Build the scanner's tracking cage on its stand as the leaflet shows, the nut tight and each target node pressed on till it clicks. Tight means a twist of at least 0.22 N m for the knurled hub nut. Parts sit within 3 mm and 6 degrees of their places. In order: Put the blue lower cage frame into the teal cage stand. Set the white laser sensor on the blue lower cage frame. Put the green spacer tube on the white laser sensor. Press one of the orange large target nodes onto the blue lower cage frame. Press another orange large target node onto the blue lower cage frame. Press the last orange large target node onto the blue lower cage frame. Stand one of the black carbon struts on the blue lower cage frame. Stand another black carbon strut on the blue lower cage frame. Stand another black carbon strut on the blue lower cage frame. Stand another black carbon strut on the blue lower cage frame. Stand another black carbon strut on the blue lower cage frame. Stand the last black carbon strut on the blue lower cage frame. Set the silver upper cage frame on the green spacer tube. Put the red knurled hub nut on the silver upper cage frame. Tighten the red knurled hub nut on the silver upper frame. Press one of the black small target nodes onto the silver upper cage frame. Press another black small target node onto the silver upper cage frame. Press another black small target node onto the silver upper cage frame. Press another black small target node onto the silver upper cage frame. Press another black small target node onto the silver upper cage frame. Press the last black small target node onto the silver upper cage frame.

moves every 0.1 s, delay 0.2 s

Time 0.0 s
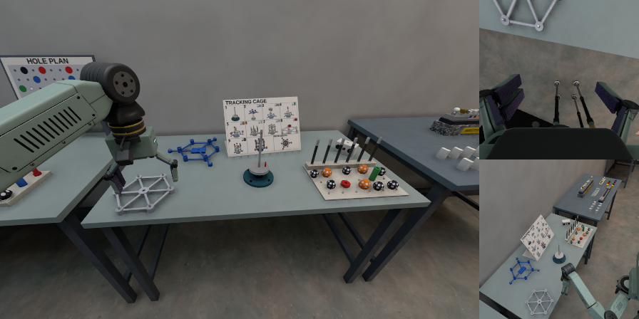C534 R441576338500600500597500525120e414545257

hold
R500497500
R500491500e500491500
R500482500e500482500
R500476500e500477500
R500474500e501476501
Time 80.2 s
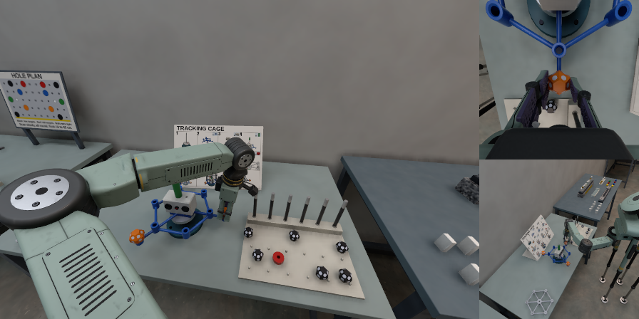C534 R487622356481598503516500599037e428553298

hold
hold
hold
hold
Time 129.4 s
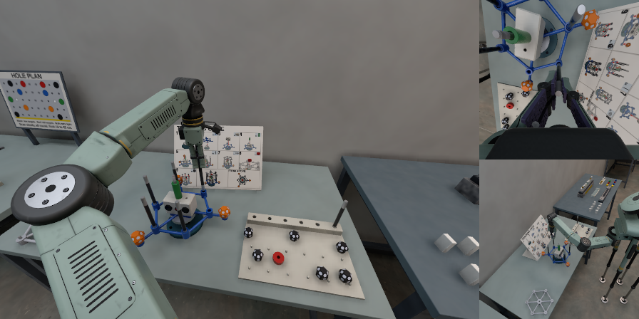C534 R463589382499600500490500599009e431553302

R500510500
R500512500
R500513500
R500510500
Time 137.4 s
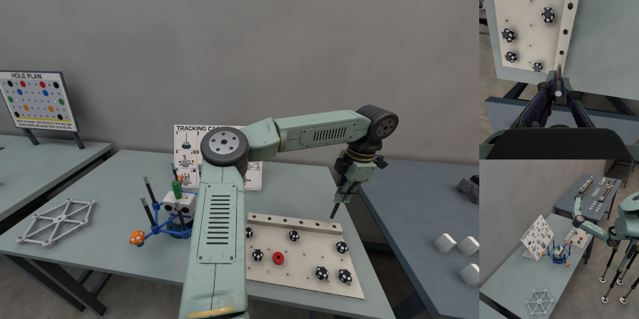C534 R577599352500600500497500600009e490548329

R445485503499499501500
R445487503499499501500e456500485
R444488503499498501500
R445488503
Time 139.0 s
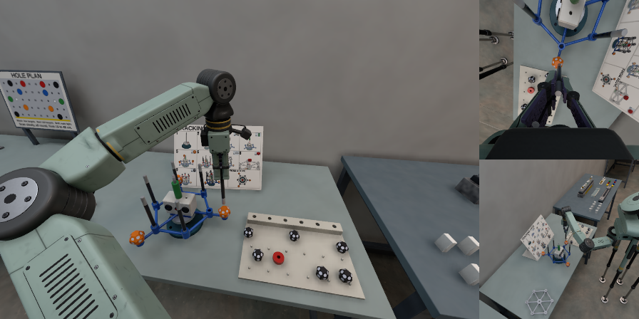C534 R483581357499600500490500600009e426550294

R491513501
R498507500
R500502500
hold
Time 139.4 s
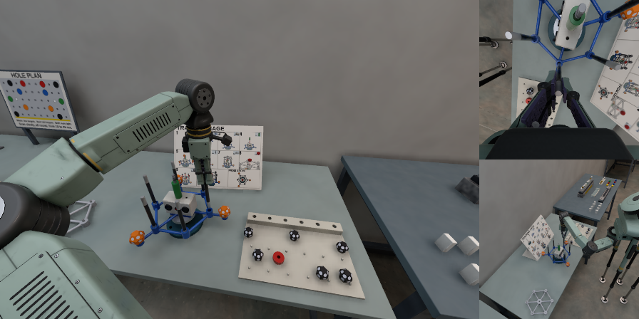C534 R473587358499600499489500599009e422551288

hold
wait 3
R500503500
R500505500499500499500
R500506500
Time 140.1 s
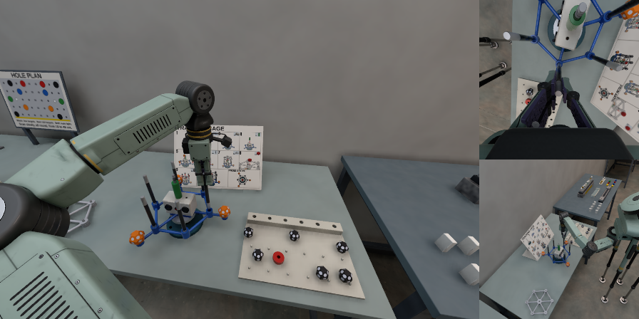C534 R473587358499600500489500599009e422551288

R500506500
R500507500
R500509500
R500512500
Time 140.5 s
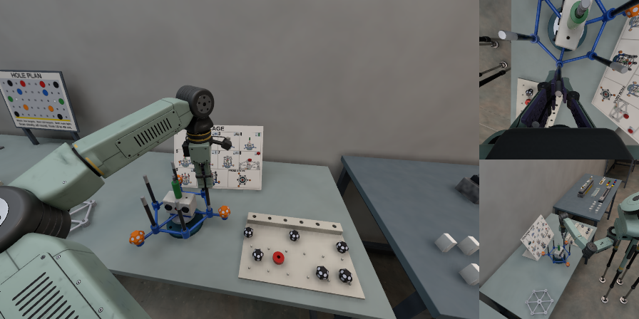C534 R473590358499600499489501599009e421552288

R500512500
R500510500
R500506500
hold
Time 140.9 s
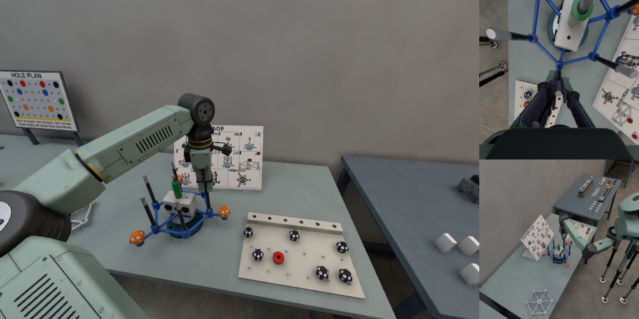C534 R473595358499600499490501599009e421555288

R500501500
hold
hold
R500501500500500500517
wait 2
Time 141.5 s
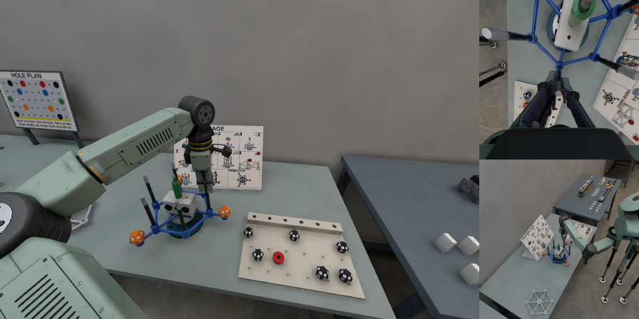C534 R473596358499600499489501599009e420555288

hold
hold
hold
R500497500
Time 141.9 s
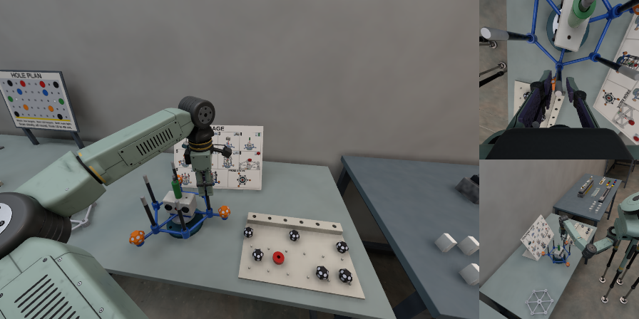C534 R473596358499600499489501599026e420555288

R500491500
R500482500
R500475500
R496474499
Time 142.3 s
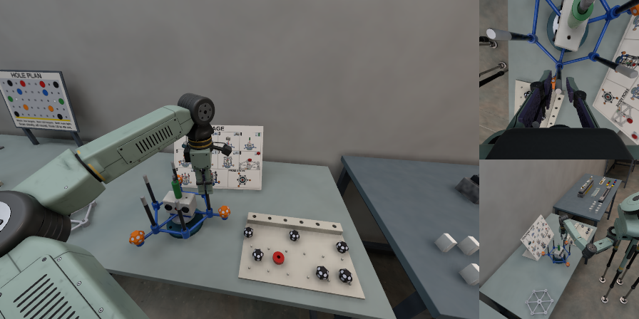C534 R472594358499600499489501599026e421555288

R489478498
R477485497500500500540
R463489495500500500540
R454492494500500500540e490494475
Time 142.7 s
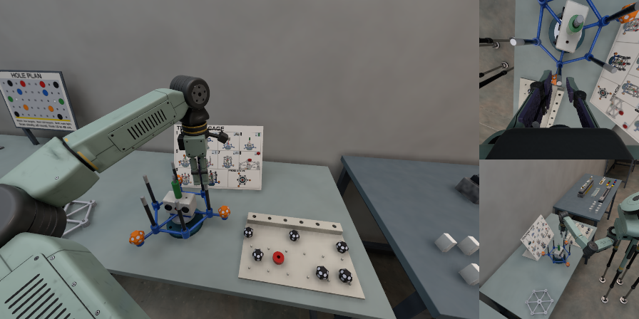C534 R469583357499600499490501599026e422550287

R451495493500500500540e491489471
R455497493500500500540e492495476
R461499494500500500534
R470500496
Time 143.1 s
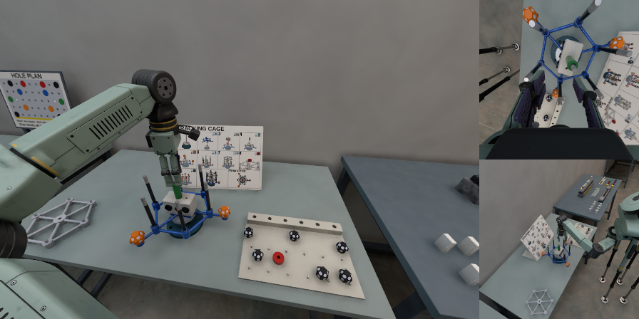C534 R450581355500600499490501599055e418548277

R480500497
R489500498
hold
hold
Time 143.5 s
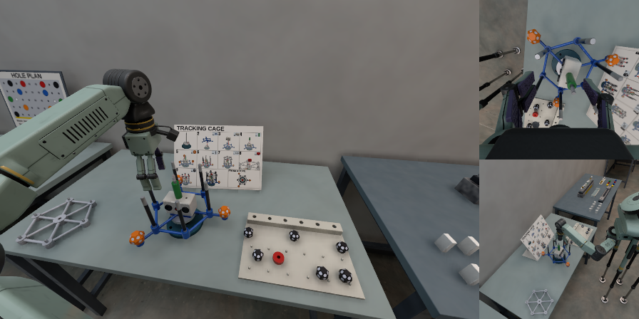C534 R438580353500600499490501599085e415549272

hold
hold
hold
B505505500
B513513500
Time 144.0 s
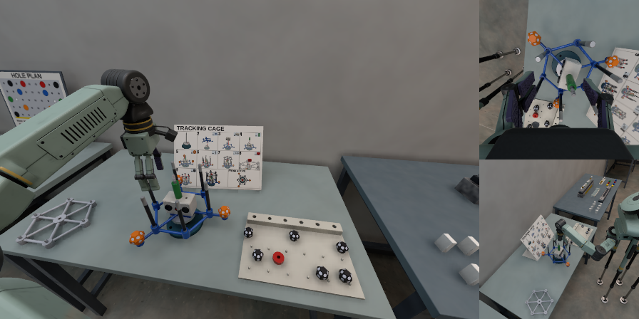C534 R438580353500600499490501599085e415549271

B522522500
B530529500
B534534500
B536536500
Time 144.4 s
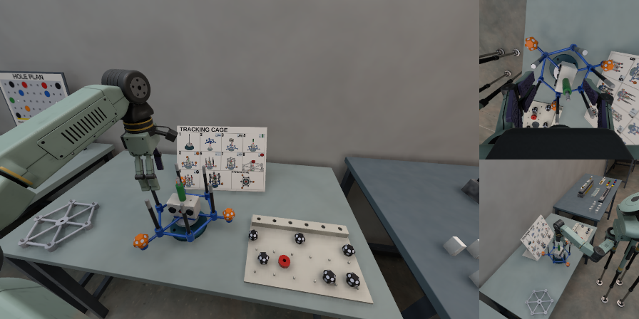C534 R438580353499600499490501599085e415549271

B534534500
B531531500
B525525500
B516516501
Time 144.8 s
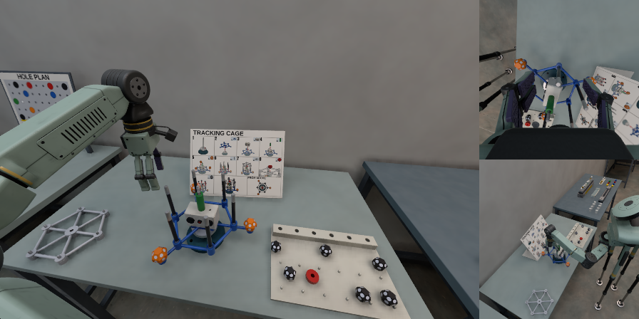C534 R438581353500600499490501599085e416549271

B507507501
R502498499500500501500
hold
hold
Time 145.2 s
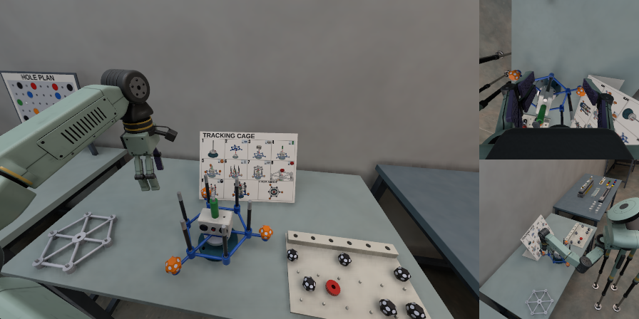C534 R438581353500600499490501599085e415549271

hold
hold
hold
R494502499
R487507498500501500500
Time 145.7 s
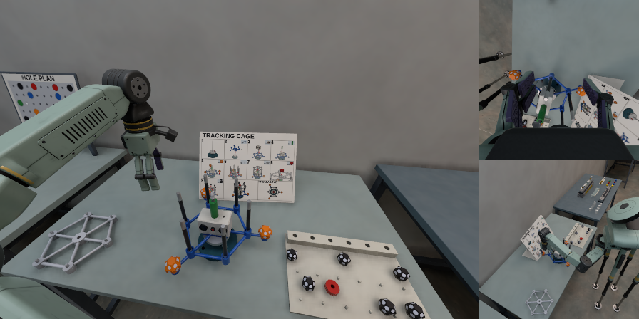C534 R438580353499600499490501599085e415549271

R476515496500502500500
R466522494500503500500e494503482
R459526493500504500500e494502479
R456527492501504500500
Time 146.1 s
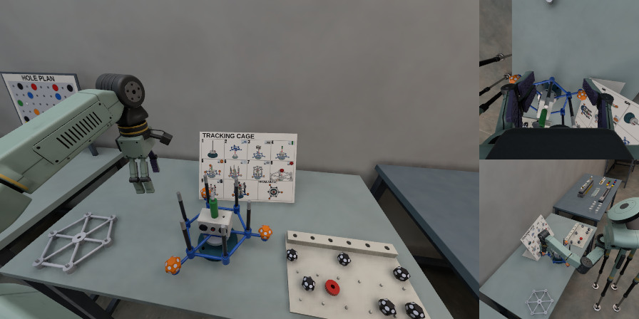C534 R432584352499600499491501600085e414551269

R454529492501504500500
R455529492500504500500
R456528493500504500500
R455528492500503500500
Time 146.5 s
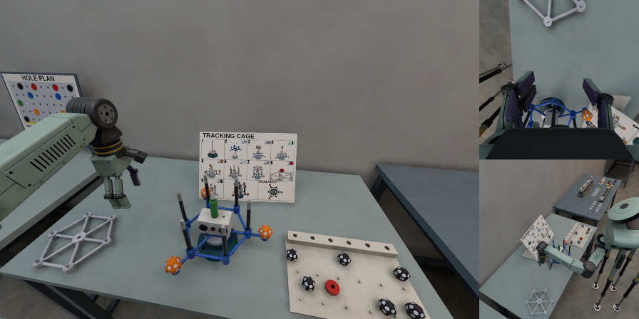C534 R413596349500600499497501600085e410556261

R455528492501503501500
R455529493501504501500
R455529493500504501500
R454529492500504500500
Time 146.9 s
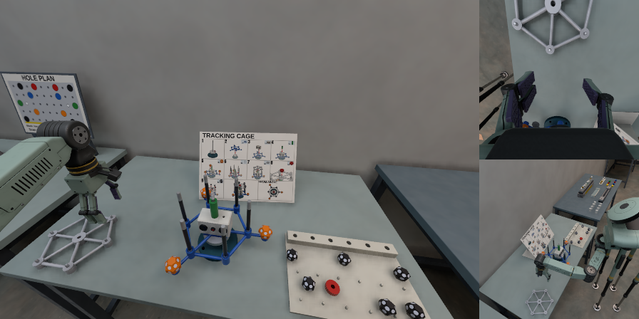C534 R394608345500600499502501600085e408563258

R455528492501504500500
R457527493501503501500
R461525494500503501500
R469519496500503501500
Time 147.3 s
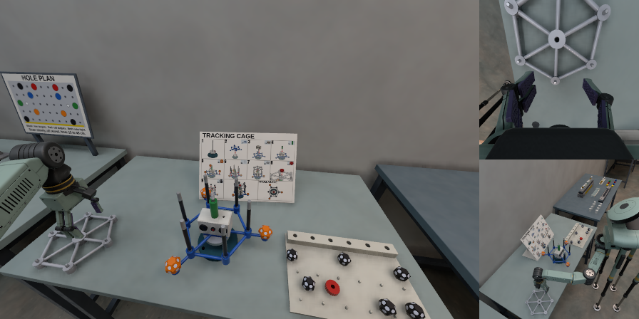C534 R375620342501600500509500600085e407570258

R478513497
R487508499500501501500
R495503500
hold
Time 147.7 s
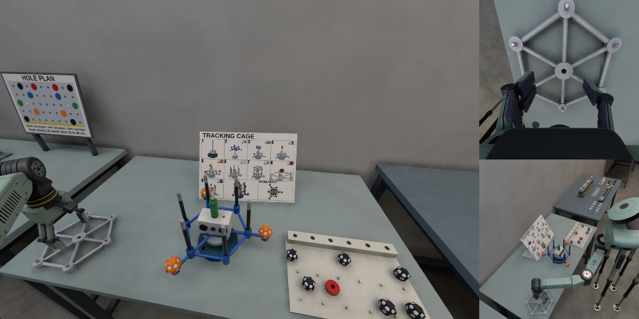C534 R360629339501600499512500599085e407575262

hold
hold
hold
hold
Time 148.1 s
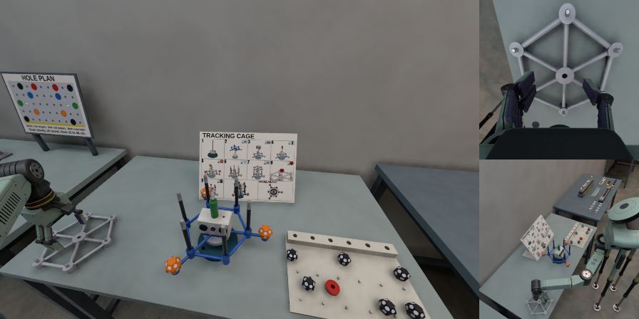C534 R359630339500600500513500599085e407575263

R500506501501500500500
R500513501
R500521501
R500524501
R500520500
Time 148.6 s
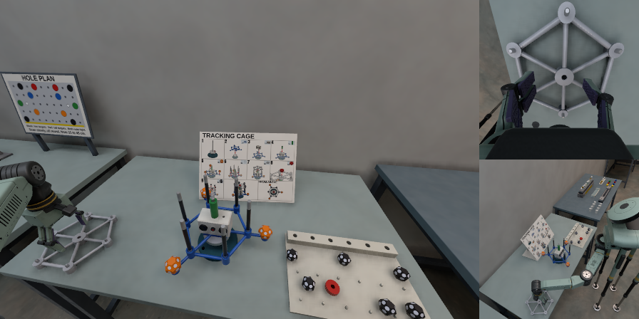C534 R359633339500600500513500599085e407577262

R500513500
R500506500
hold
hold
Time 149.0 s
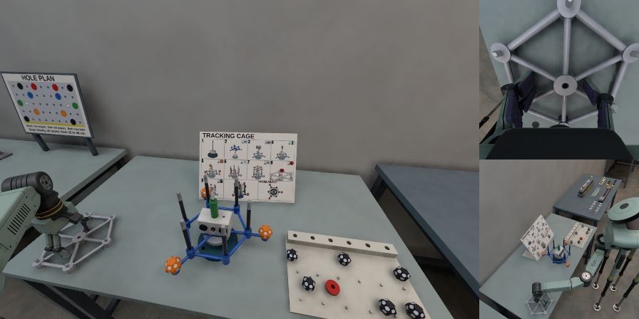C534 R359641339500600500513500599085e407581262

R500500500500500500460
R500500500500500500460
R500500500500500500460
R500500500500500500460
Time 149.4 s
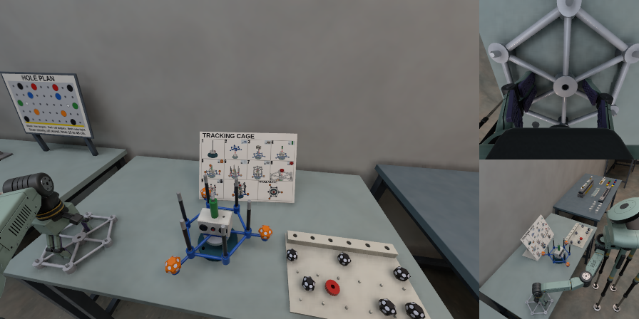C534 R359642339500600500513500599082e407581262

R500500500500500500460
R500500500500500500490
R500500500500500500490
R500500500500500500490
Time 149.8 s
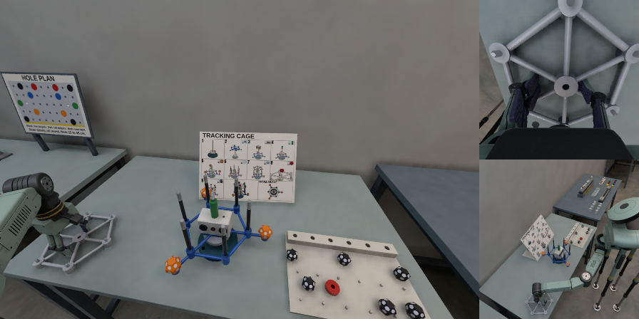C534 R359641339500600500513500599071e407581262

hold
hold
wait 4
R501494500
R501485500
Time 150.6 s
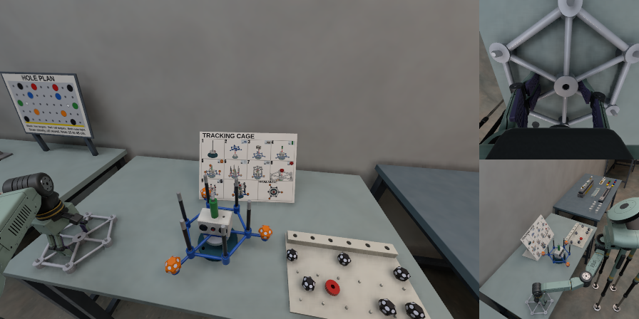C534 R359641339500600500513500599070e407581262

R501470500
R503456500
R507448500
R511445500
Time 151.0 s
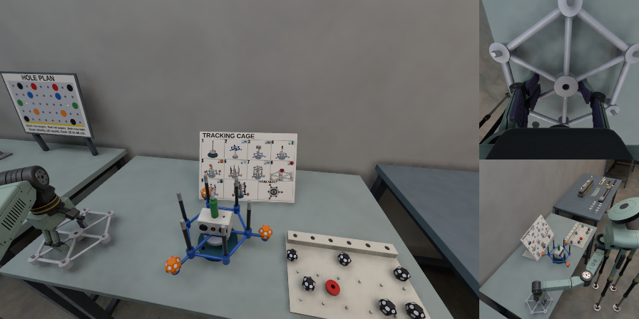C534 R360633339500600500513500599070e407578262

R516446500
R522449500
R529451500
R534455499
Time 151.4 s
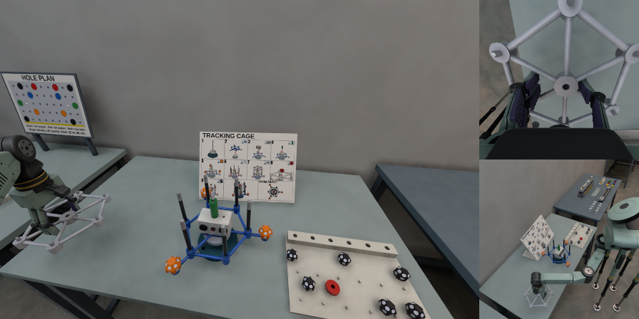C534 R365610339500600500513500599069e408566261

R539459499
R543464500500501499500
R548469500
R550475500
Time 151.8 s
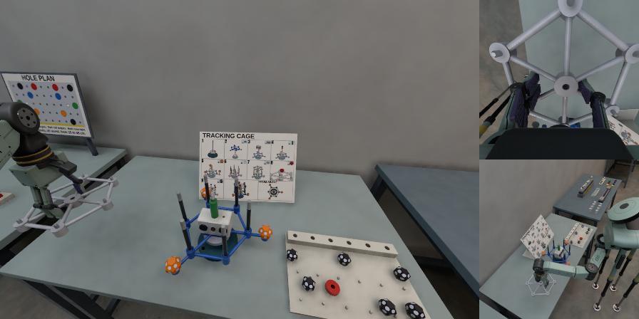C534 R381592339499600500513500599069e410556257

R553479500
R554483499
R554487499500501499500
R555490500
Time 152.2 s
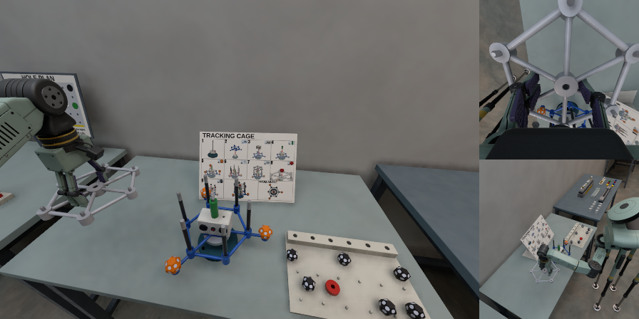C534 R403582339499600500514500599069e411550254

R557492501
R557494500
R558497500
R556499500
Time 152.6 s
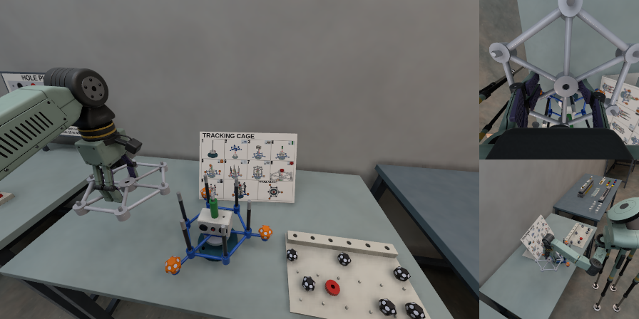C534 R426578339499600500514500599069e413546254

R557501500500501499500
R557502500
R556503500
R555503500e507497524
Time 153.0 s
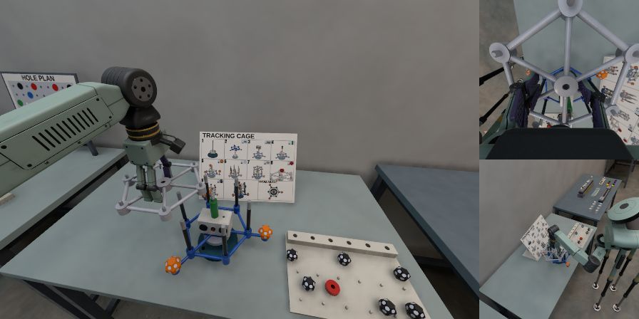C534 R451578339499600500515500599069e416542258

R549503500e505504528
R543503500e506503526
R529502500e506499516
R519500500e505497509
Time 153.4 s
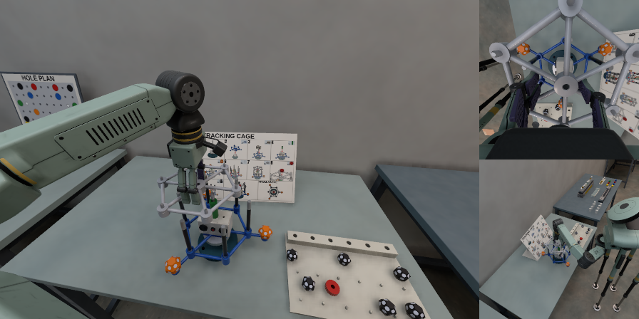C534 R473580339499600500515500599069e419540269

R508499500
hold
hold
hold
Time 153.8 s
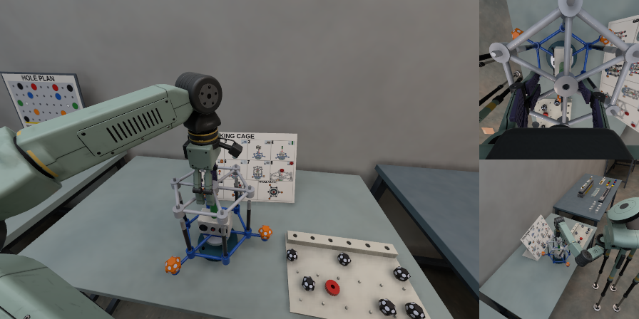C534 R480580339500600500515500599069e421539273

R500499500
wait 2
R500501501
R500504501
R501506500
R501507500501501500500
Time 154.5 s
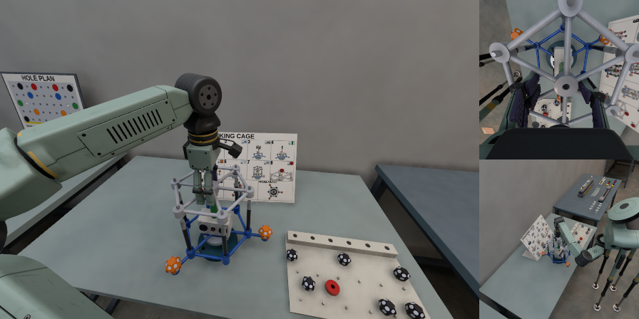C534 R480581339500600500515500599069e421540274

R500509500
R500512500
R500513500
R500511500
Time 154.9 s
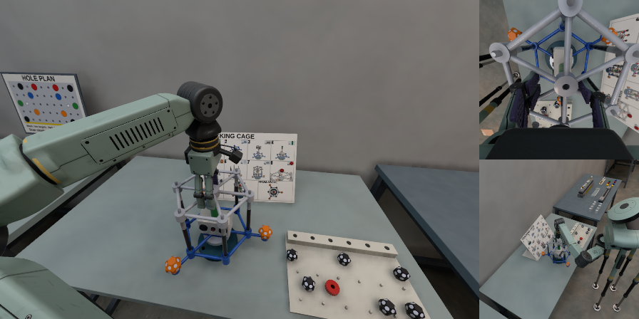C534 R480585339500600501516499599069e420541274

R500509500
R500506500
R500503500
hold
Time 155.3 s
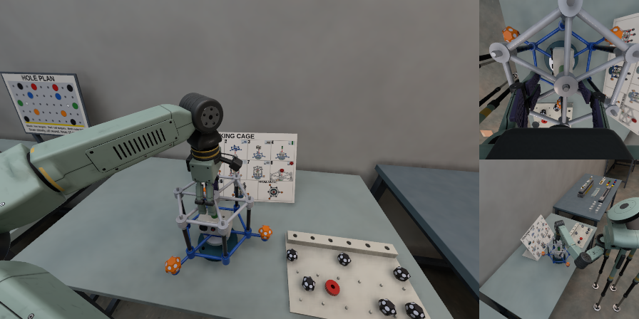C534 R480590339500600501516499599069e419543274

hold
R500499500
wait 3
R500500500500500500516
hold
hold
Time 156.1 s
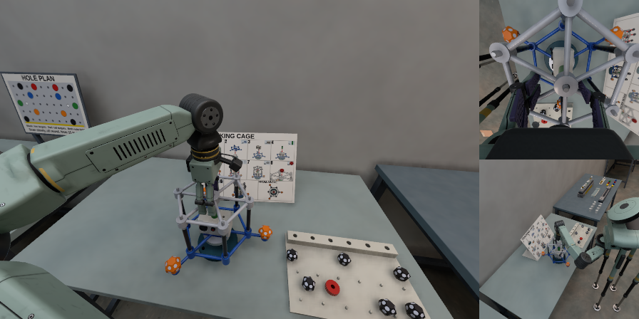C534 R480590339500600501516499599069e419544274

hold
hold
hold
R500498500
